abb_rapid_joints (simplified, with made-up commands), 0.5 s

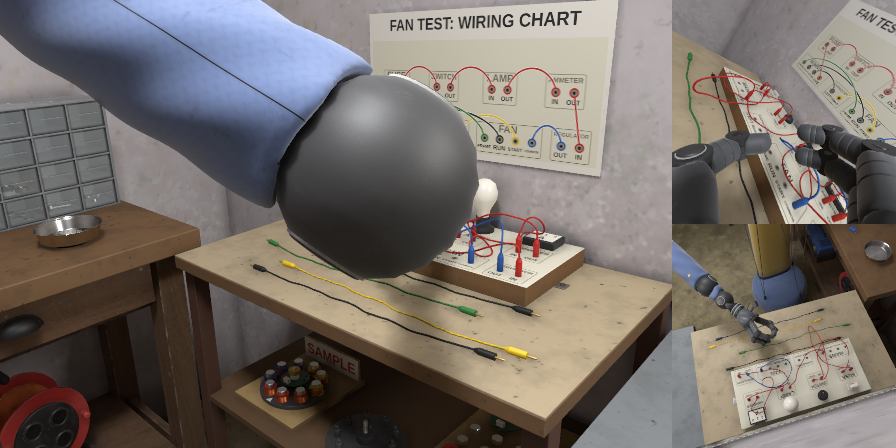R joints 19 61 -52 100 9 3 106, 829 -356 152, 84 50 -22, 51 -58 64, 28, tips 0 -26 159, 15 24 160, -15 24 160. Torso joints 920. Base. Camera -93 -909 496, 75 58 -32, 60 -80 -4
MoveAbsJ [18.7,61.5,-51.5,99.5,9.2,2.8,105.9], v10, fine, tool0;
g_MoveTo 27.9;
Set_thumb [0.0,-26.1,158.7];
Set_index [15.2,24.3,160.0];
Set_middle [-15.2,24.3,160.0];
Set_torso [919.7];
Set_base [0.0,0.0,0.0];

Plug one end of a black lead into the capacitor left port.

MoveAbsJ [30.5,62.8,-59.7,99.9,-6.4,12.0,75.4], v200, fine, tool0;
g_MoveTo 28.1;
Set_thumb [0.0,-26.4,158.6];
Set_index [15.2,24.2,159.9];
